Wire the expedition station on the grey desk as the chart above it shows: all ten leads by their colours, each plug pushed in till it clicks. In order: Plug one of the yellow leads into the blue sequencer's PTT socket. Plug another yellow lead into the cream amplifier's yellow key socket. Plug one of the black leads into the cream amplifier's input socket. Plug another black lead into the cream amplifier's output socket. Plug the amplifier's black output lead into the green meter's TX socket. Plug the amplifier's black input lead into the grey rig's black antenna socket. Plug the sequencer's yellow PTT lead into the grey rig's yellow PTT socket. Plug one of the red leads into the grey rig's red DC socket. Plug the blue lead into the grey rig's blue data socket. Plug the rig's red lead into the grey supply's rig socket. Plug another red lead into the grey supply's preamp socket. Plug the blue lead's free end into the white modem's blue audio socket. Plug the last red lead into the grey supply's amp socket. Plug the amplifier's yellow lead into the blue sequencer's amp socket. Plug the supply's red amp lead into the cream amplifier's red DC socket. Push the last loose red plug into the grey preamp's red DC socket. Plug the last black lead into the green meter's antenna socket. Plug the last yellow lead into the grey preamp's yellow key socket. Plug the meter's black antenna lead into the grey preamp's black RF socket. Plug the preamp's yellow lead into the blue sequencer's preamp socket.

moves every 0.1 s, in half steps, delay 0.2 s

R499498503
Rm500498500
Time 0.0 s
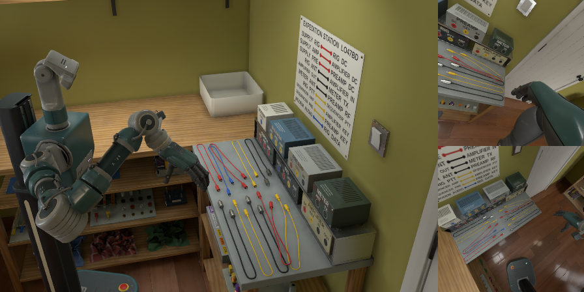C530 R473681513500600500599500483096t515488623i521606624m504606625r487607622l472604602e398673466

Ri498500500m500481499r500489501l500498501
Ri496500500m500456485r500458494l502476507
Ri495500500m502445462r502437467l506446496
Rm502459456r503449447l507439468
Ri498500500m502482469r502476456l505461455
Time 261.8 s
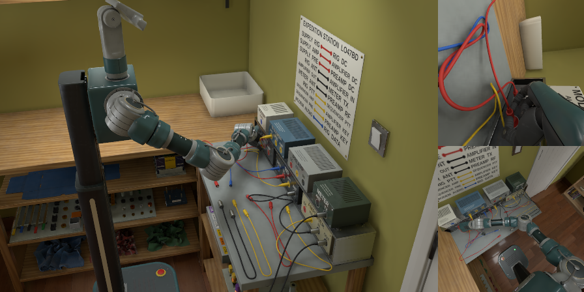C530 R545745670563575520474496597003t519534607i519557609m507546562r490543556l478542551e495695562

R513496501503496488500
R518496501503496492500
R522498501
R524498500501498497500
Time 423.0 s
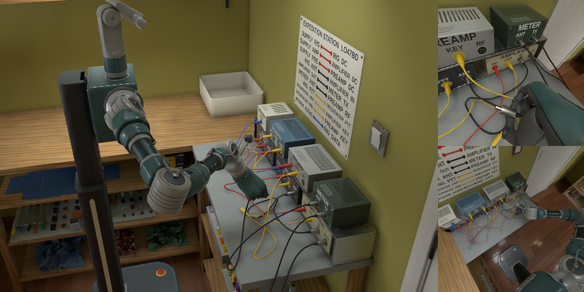C530 R531726559509589544573525436003t518534605i519560607m506544563r490542556l478541551e466665484

R551492512507554515500e552528551
R546498514505540511500e545518546
R540500515502528505500
R526500510501516502500
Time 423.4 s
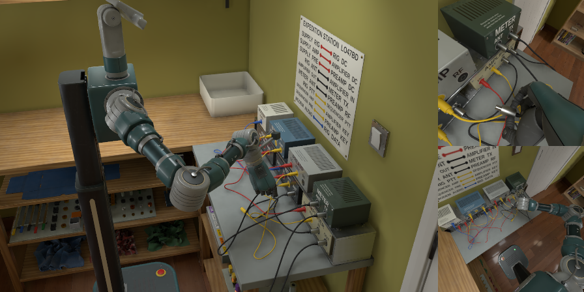C530 R543724560518588544534536413003t518534605i519560607m506544563r490542556l478541551e479672494

R514500507500506500500
R504500505
hold
R498498501500500500500
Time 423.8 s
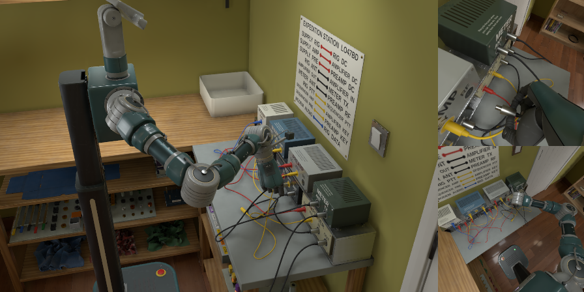C530 R550724563521588542521538410003t518534605i519560607m506544563r490542556l478541551e484674500

hold
hold
R509498505499502498500
R521498508501504497500
R535498510501508497500
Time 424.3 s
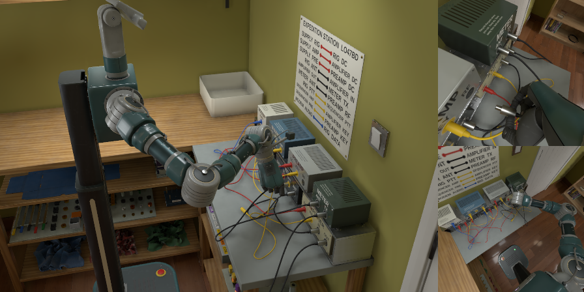C530 R550724563521588542520539410003t518534605i519560607m506544563r490542556l478541551e484674501

R542496512500510496500
R538496511500508496500
R526498508500506496500
R511498506
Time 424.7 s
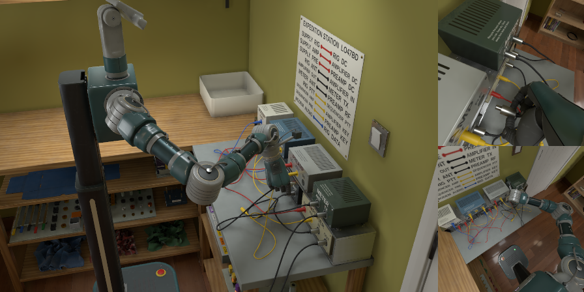C530 R558724564525587542516539409003t518534605i519560607m506544563r490542556l478541551e488675506

hold
hold
hold
R501500502
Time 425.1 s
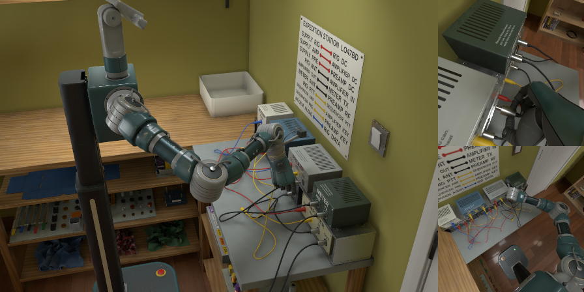C530 R562723565528587541515539409003t518534605i519560607m506544563r490542556l478541551e490676508

R505500502
R511498504
R511498506
R507498506
R503498503500502500500
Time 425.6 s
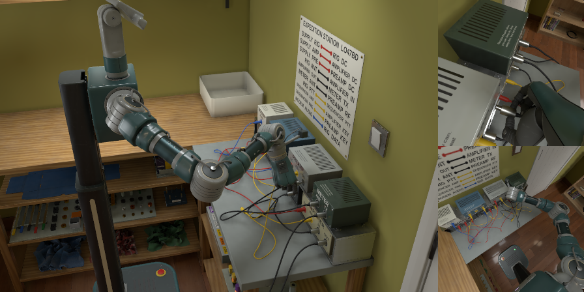C530 R564724565528587541515538409003t518534605i519560607m506544563r490542556l478541551e490676509

hold
hold
R503498503
R509498505499502498500
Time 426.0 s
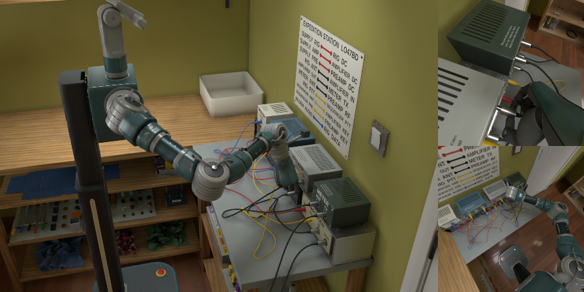C530 R565724566528587541514539409003t517534605i519560607m506544563r490542556l478541551e491676510

R512496508499508498500
R515496509500510500500
R517496508500510500500
R519494509
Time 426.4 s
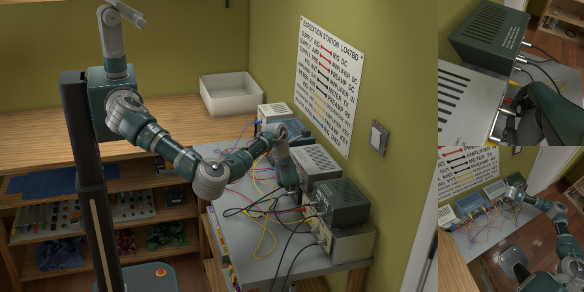C530 R566724566529587540512538408003t517534605i519560607m506544563r490542556l478541551e492676512

hold
Rt505520490i504478486m500501500r499501499l500501499
R506494504501500497500
hold
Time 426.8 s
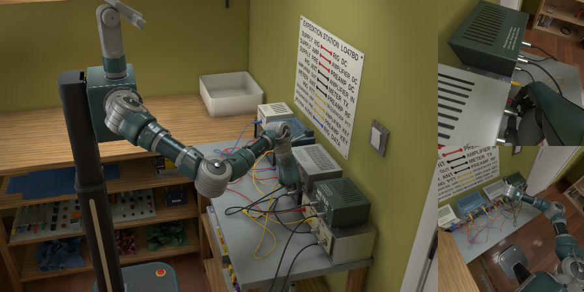C530 R568724567531587538507538408002t515535604i519560608m506544563r490542556l478541551e493677515

hold
R502496504500500500500t504515493i503482490
R499496503t502505498i501493497
R496496502t500499500i500499500
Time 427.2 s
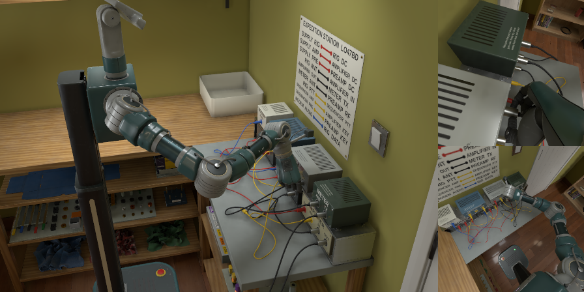C530 R568724567531587539507538408002t514536604i518560608m506545563r489543556l478542551e493677515

R496498502t500499500i500501500
Rt500498500i500501499
R496496502t500497501i500501499
R490490498t500494502i499505499m500499502r500499501l500499501
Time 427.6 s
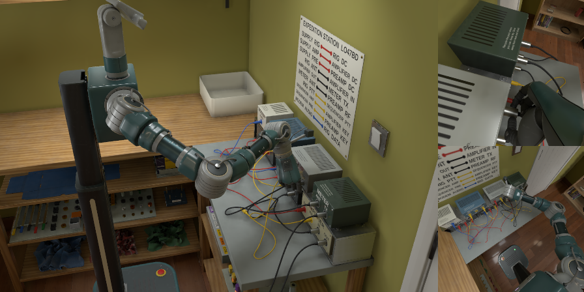C530 R568724567531587539507538408005t514534604i518563609m506545563r489543556l478542551e493677514

R482484495500498500500t501496501i499503499m500499504r500499502l501498502
R464476488499494498500t502499500e485484467
R444472483498486496500t502501500i500499500m500499505r500500502l501498503
R426474483498474495500t502500500m500499505r500499506l501499505
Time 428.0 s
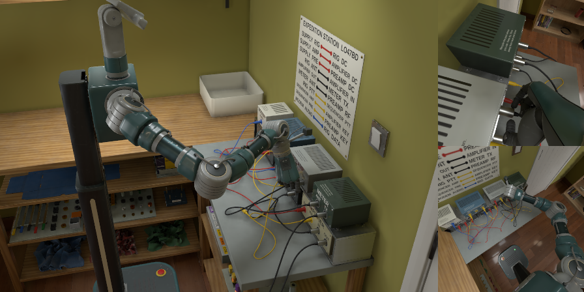C530 R566721566531587539508538408012t514529606i517567608m506544566r490542557l478541552e492676512

R415484488497464493500m500500505r500500504
R421496496496454491500t501499501i500499500m500500504r500499503l500500503
R434506503495444489500t501500501m500500503r500500502l500500502
R449514508492438488500
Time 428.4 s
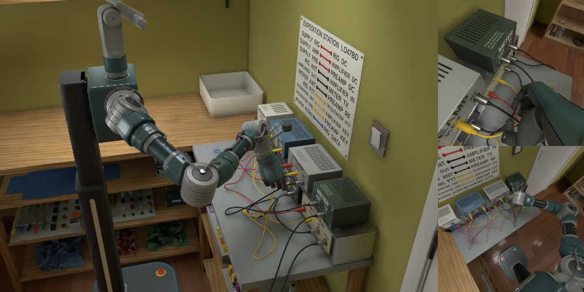C530 R550717562527586543530535411010t516529606i517566608m506544572r490541562l479539557e483672499

R457518513492436488500r500500502l501500502
R461518515494434487500r500500502e457476462
R461518515494434487500e460470465
R463518515493434485500r500499501
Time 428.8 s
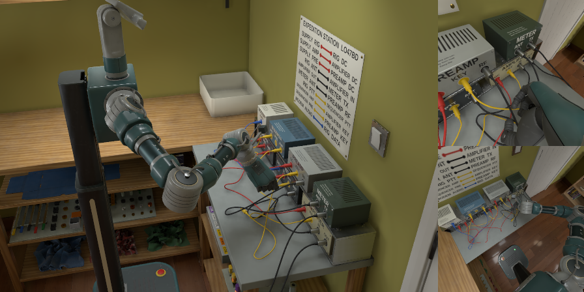C530 R538720565513587548570526434010t517529607i517565608m506543574r490541564l479539559e473669489

R463518515495434485500r500499501
R461520515496436486500
R461520515494436487500
R461530515493434485500
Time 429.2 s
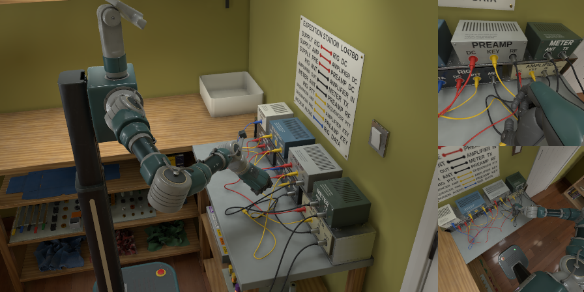C530 R530725568498589546596515475010t517529607i517565608m506543574r490540566l479539560e465663483

R461542515493434485500
R460560514494438487500
R463572515494444487500
R470570511495456489500
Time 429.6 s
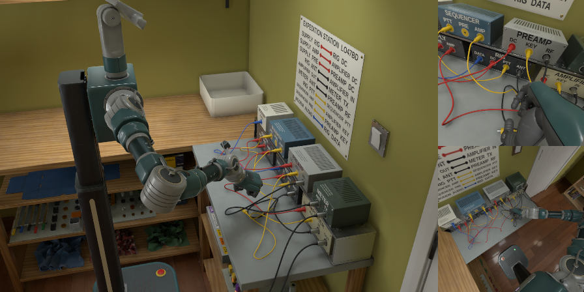C530 R521733571486592537597505524010t517529607i517565608m506543574r490540566l479539560e462662480

R477562508497468493500
R486544504498482496500
R492526501
R496510502500498500500
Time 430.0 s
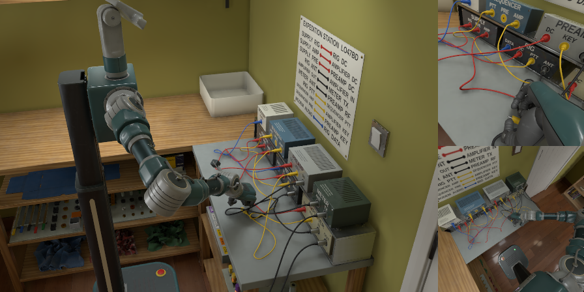C530 R516748572482594529586501551010t517529607i517565608m506543574r490540566l479539560e464666482

R496502502
hold
hold
hold
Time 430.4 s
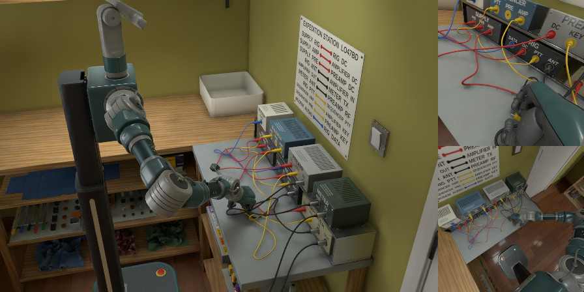C530 R515750572481594529585500553010t517529607i517565608m506543574r490540566l479539560e464668483

R499504512500510500500
R496508521500520500500
R496510526500524500500
R499510522499522498500
R498512514499514498500e503516507
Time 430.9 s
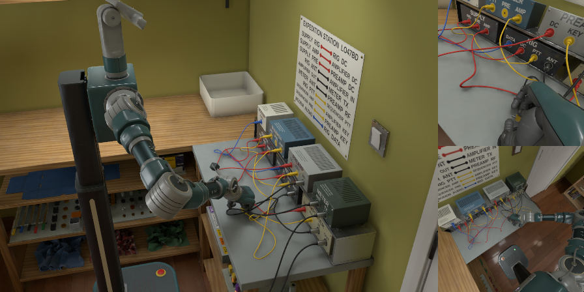C530 R515751574483594531588501547010t517529607i517565608m506543574r490540566l479539560e464670484

R498510505e503504503
R500506500500500500500
hold
hold
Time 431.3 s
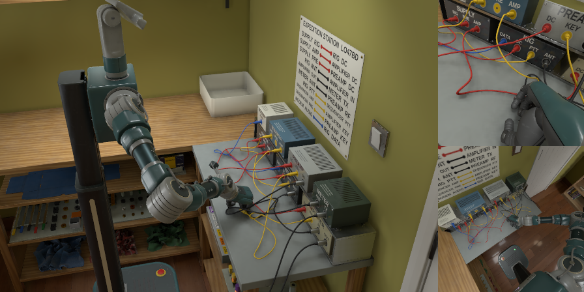C530 R516753577487594532593500537010t517529607i517565608m506543574r490540566l479539560e464675486

hold
R497500503
R496504502
R496508502
R498510501
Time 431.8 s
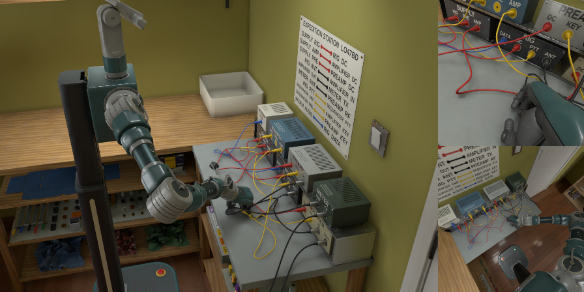C530 R515754577487594532593500537010t517529607i517565608m506543574r490540566l479539560e464675486

R499510503
R498510501
R497498499
hold
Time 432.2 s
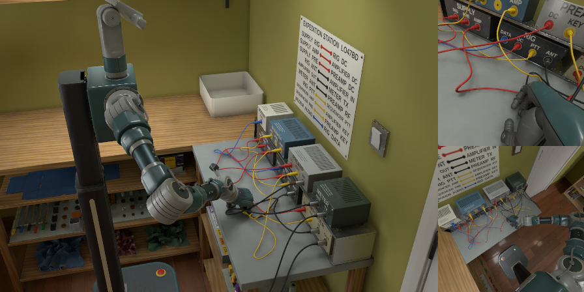C530 R515756577487594532593500537010t517529606i517565608m506543574r490540566l479539560e464676486

hold
hold
hold
hold
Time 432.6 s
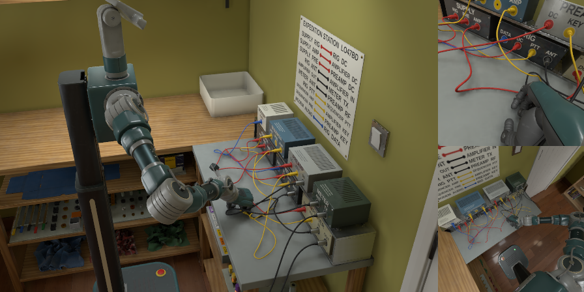C530 R515755577487594532593500537010t517529607i517565608m506543574r490540566l479539560e464676486

R501500497500498500500
R505500491500496500500
R507500486500496500500
R506500484500494500500
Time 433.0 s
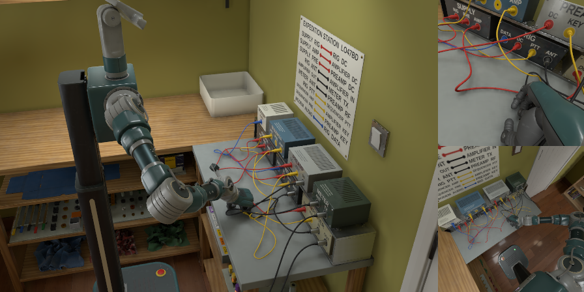C530 R516755576487594532592500538010t517529607i517565608m506543574r490540566l479539560e464676486

R508498483499494498500
R509500485500494500500
R509500485500494500500
R509498485500494500500
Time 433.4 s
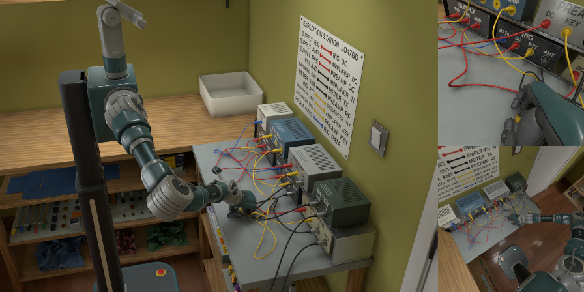C530 R518755573486594531591500542010t517529607i517565608m506543574r490540566l479539560e465673485

R508498483500494500500
R507498486500494500500
R507500486499494498500
R506500489499494498500
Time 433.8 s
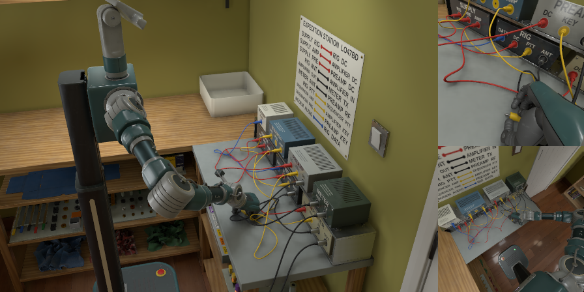C530 R520755569484594530589500546010t517529607i517565608m506543574r490540566l479539560e466670485

hold
hold
R496500502
hold
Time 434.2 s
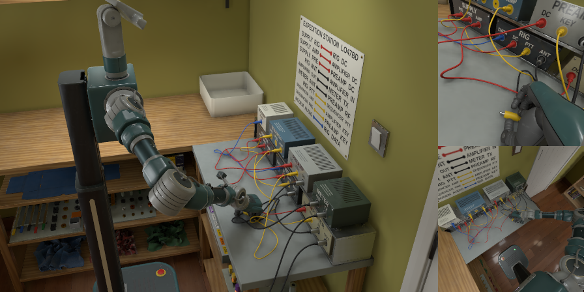C530 R522755567484594530587500549010t517529607i517565608m506543574r490540566l479539560e467667484

hold
R497500497500496500500
R499500492500492500500
R502498490500490500500
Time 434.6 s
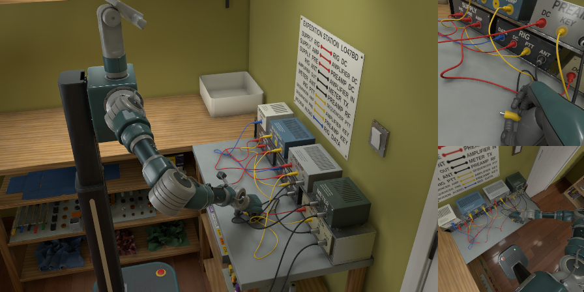C530 R521755567483594530587500549010t517529607i517565608m506543574r490540566l479539560e466667484

R503498492500492500500
R501500497500496500500
R496500502500498500500
Ri500499499
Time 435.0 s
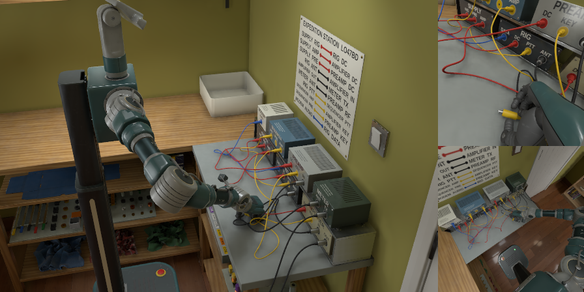C530 R522755564482594529584500555010t517529607i518565608m506543574r490540566l479539560e468665484

hold
hold
hold
Rt500499499i500499500
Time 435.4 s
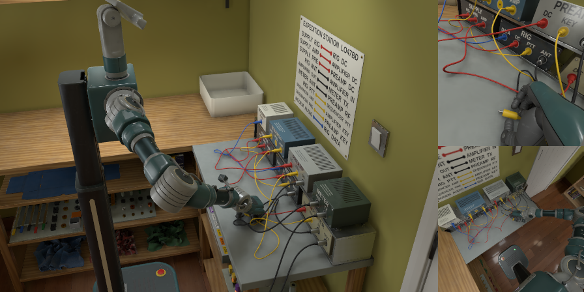C530 R522755564481594529583500555010t517529607i518565607m506543574r490540566l479539560e468665484

R495498504
hold
hold
Rt500500501
Ri500500501
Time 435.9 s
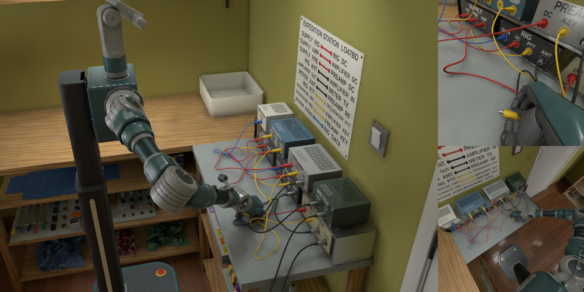C530 R522755564481594529583500555010t517529606i518564607m506543574r490540566l479539560e468665484

hold
R497500503
R497502503
R497504503t500505500i501495500
hold
Ri501494500
Ri500494500
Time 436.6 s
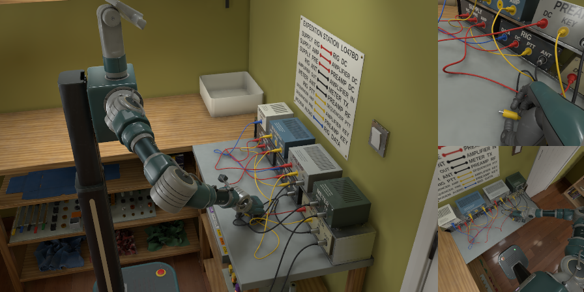C530 R522755564482594529584499555007t518531607i518563608m506543574r490540566l479539560e468665484

Ri500494500
Rt500498500i501494499
Rt501507496i502491495m500500499r500500499l500500499
Rt502517491i504484489m500500497r500500497l500500497
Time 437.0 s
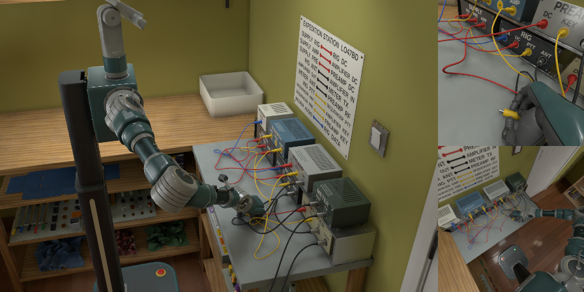C530 R523755565482594529583499555003t518533607i518558609m506543574r490540566l479539560e468665485

Rt503523486i505479484
Rm500500497r500500497
R489502505i505480486m500500497r500500497l501501498
R484500514m500500497l501501498
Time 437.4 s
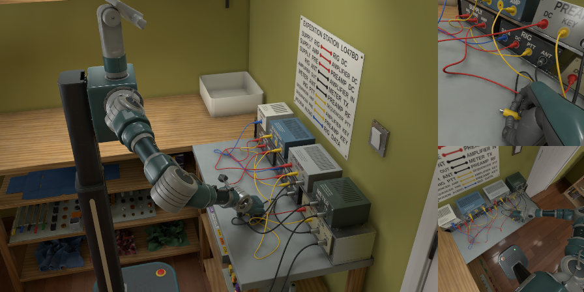C530 R522755565482594529583499555000t518535606i519556607m506543571r490540563l479539557e468665485

R477500528t503521487i505479486m500500497r500500497l501501498
R472496539t502520488i504480487m500500497r500501497l500500498
R466492546t501516491i503484490m500500497l500500498
R464490547t501511494i503488493m500500497r500501497l500500498e502512505
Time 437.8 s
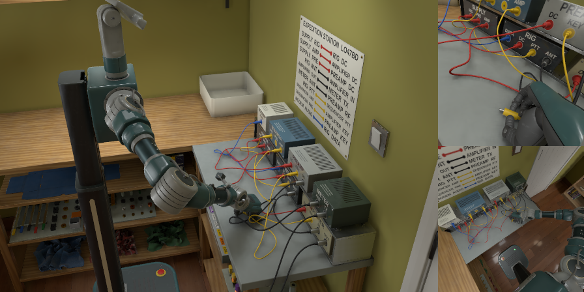C530 R519756568481594529583500555000t518535606i519556608m506543567r490540560l479540555e468666485

R469482543t501510495i502489494m500500497l500501498
R476472535m500501498r500501498l500501498
R483474521
R492486510
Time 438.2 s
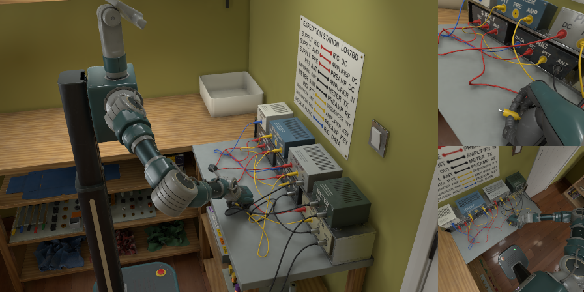C530 R513752577481594529583500555000t518535606i520556608m506544564r490541557l478541552e468669486

Rt502511494r499502499
hold
R498500501
hold
hold
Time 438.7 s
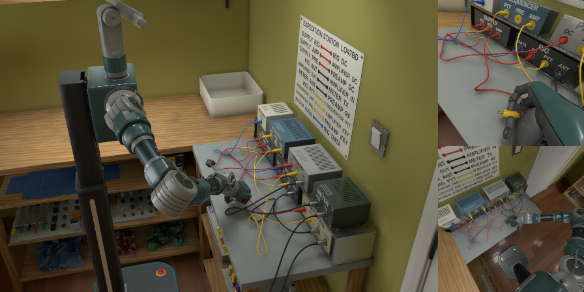C530 R512750579481594529583500555001t517534607i523556608m506544563r490543556l478541551e468669486

R499500498
hold
hold
Rt504511494m500501500
hold
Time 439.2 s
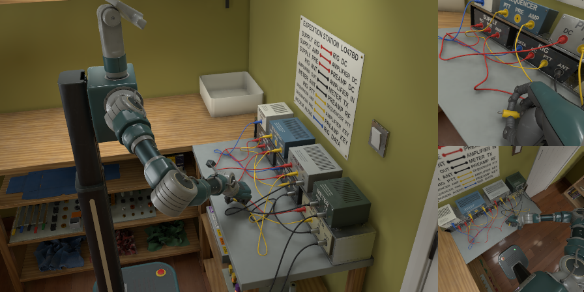C530 R512750579481594529583500555001t517534607i523556608m506544563r490543556l478541551e468669485

R495500504500502500500
R492504510500514500500
R487512515500526500500
R486516517500528500500
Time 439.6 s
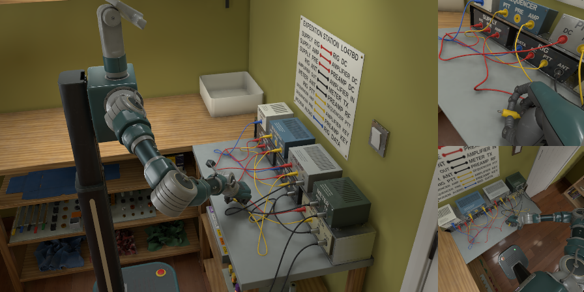C530 R512750579482594529585500553001t518534607i523556608m506545563r490543556l478541551e467669486

R488518518500526500500t503513493i499488493
R491516515500516500500t503512494i498489494
R495512509t502509496i500491495
Rt499503499i502497499
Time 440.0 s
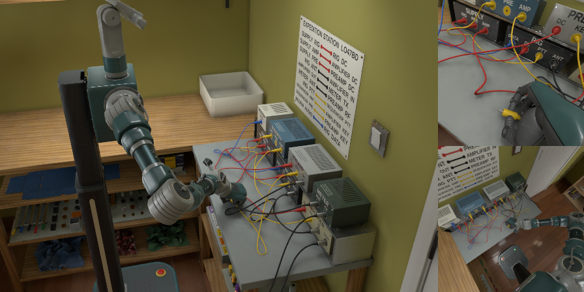C530 R509754583487594532593500536001t519534606i518556608m506545563r490543556l478541551e465677487

R499502503t498499500i503500500
Ri502501500
Rt500498499i502501499
Rt500497500i501502499
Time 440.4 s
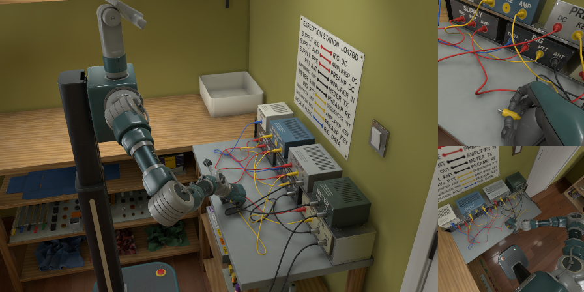C530 R510755584488594532594500535003t519533607i521557609m506545563r490543556l478541551e465679488

Rt500494500i500507499m500499503r500498502l500499502
Rt499495500i499508500m500498507r500499504l500499503
Rt499498500i497506500m500498507r500498507l501497504
Rt499501500i496502500m500499507l501499505
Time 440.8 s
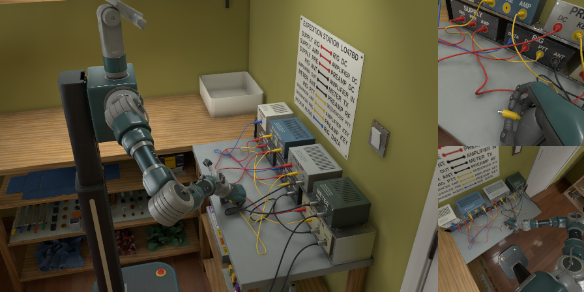C530 R510755584488594532594500535010t519528607i522562608m506545565r490542557l478541552e465679488

Rm500500505r500500503
Rr500500502l500501503
Ri499500500r500500502l500500502
hold
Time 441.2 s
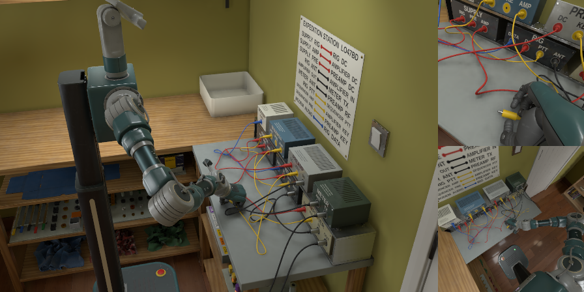C530 R510755584488594532594500535011t518528607i518566608m506543573r490541563l478539557e465679488

Rr500500502l501500501
Rl501500501
Rr500499501
hold
R497498497500492500500
R498500495502484499500
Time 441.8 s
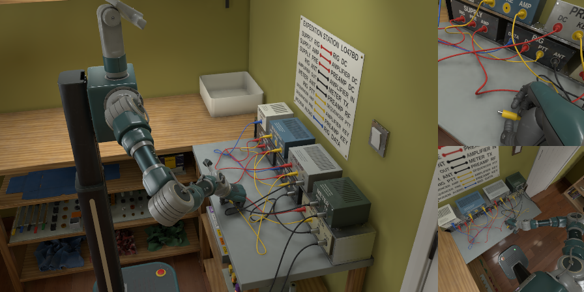C530 R510755584488594532594500535011t518528607i518566608m506543574r490541566l479539559e465679488

R499502494502482499500
R498502496503486501500
R497504499
R498506501
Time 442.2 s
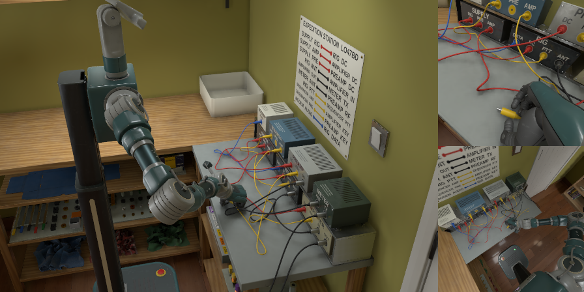C530 R509755582485594532590500544011t518529607i518566608m506543574r490540566l479539560e466677487

R498498501
hold
hold
hold
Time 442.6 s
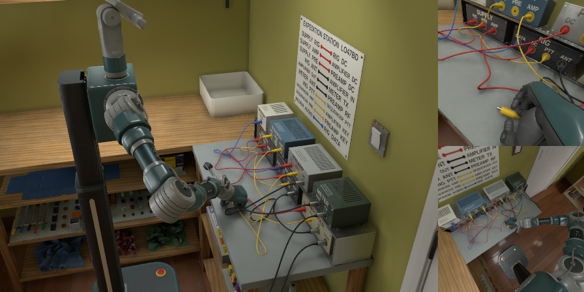C530 R509755582483593532588500547011t518528606i518566608m506543574r490540566l479539560e466676487

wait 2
R496502502
R496504502t500503500i500497500
Rt500505500i501495500
Ri501495500
Ri501495500
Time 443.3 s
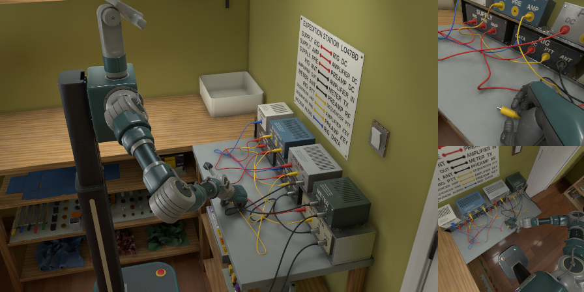C530 R509756582484593532589500546011t518529606i518565608m506543574r490540566l479539560e466676487

Ri500495500
Rt499502500i500495500
Rt499500500i500499500
Rt500506496i501493495m500500499r500500499l500500499
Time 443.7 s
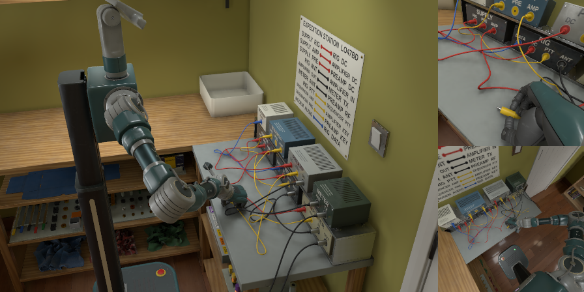C530 R509756582483593532589500546003t518533606i519559608m506543574r490540566l479539560e466676487

Rt502515491i503486490m500500497r500500497l500500497
Rt503521487i505481486l501500497
Rt502515492i503485491m500500497r500500497
R498494501t501512494i502488494m500500497r500500497l501501497
